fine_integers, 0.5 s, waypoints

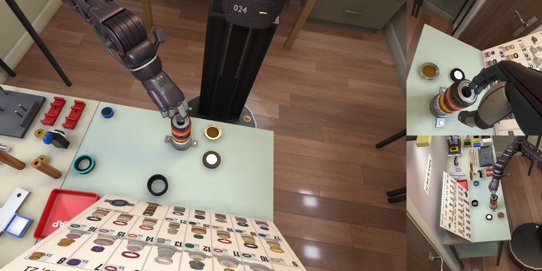R 415 -158 152, 0 -1 -100, 50 87 -1, 37, tips 13 15 104, 20 64 105, 5 64 105, -8 35 53, -19 34 47. Base. Camera 712 -69 621, -46 0 -89, -16 98 8
41540,-15757,15170,-8105,-30338,178,3672,1263,1471,10427,1963,6397,10528,544,6408,10542,-842,3475,5258,-1868,3386,4738,0,0,0

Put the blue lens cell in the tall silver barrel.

41540,-15757,15970,-8095,-30308,87,3697,1261,1540,10430,1939,6411,10551,544,6401,10568,-840,3366,5516,-1770,3385,4859,0,1,1
